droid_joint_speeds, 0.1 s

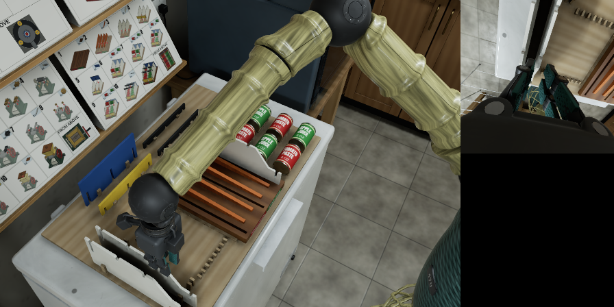R joints 129 10 47 90 -46 -65 76, 772 47 1015, 0 -1 -100, -39 -92 1, 20. Torso joints 577. Camera 600 485 1884, 6 -66 -75, -99 -14 4

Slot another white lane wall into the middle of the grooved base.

[-0.06, 0.00, -0.03, -0.09, -0.01, -0.01, -0.07, 0.82, -0.001]
